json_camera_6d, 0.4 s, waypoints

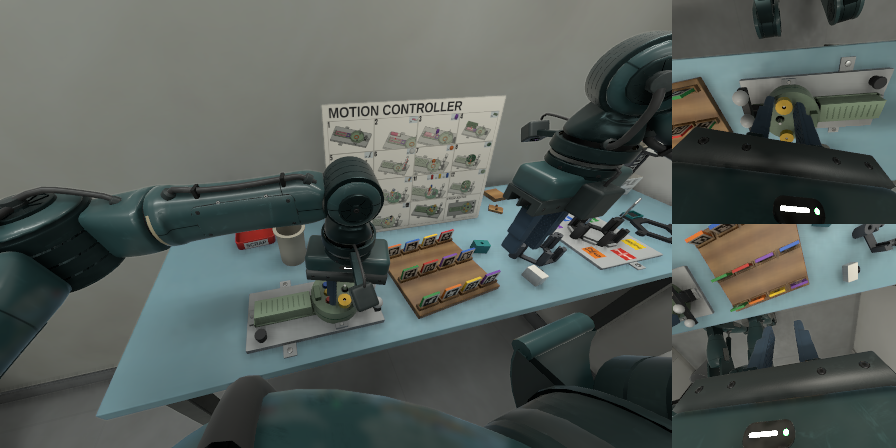R 277 26 341, 1 77 64, 97 -15 17, 28. L 15 124 387, -1 77 64, -100 -6 6, 28. Base. Head -19 40. Camera 413, 0 -76 -64
{"right": {"position": [0.277, 0.026, 0.341], "rotation": [-0.226, -0.623, 0.749, 0.974, -0.150, 0.169], "gripper": 0.028}, "left": {"position": [0.015, 0.124, 0.387], "rotation": [-0.078, 0.640, -0.765, -0.997, -0.056, 0.055], "gripper": 0.028}, "base": [0.000, 0.000, 0.000], "head": [-0.329, 0.700]}

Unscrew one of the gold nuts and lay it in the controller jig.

{"right": {"position": [0.277, 0.026, 0.340], "rotation": [-0.226, -0.622, 0.749, 0.974, -0.150, 0.169], "gripper": 0.028}, "left": {"position": [0.015, 0.124, 0.387], "rotation": [-0.100, 0.637, -0.764, -0.995, -0.070, 0.072], "gripper": 0.000}, "base": [0.000, 0.000, 0.000], "head": [-0.328, 0.700]}
